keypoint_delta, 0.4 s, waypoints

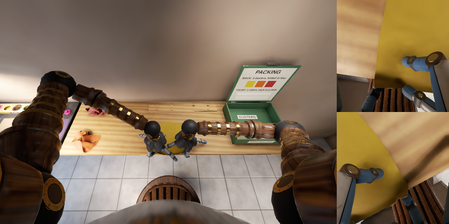R 103 851 288, 0 100 1, 17 1 -99, 59, tips 0 -40 178, 146 0 158, 0 39 178, -146 0 157. L -76 851 282, 1 100 1, 56 -1 83, 60, tips 0 40 178, 145 0 158, 0 -39 178, -146 0 158. Base. Head 0 56. Camera 872, 0 83 56, 100 0 0

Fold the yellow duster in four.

R501500498501500490497500510t500506500i499500500m500494500r500500501 L498500498494500492505500509t500494500i501500498m500506500r500500501 B500500500
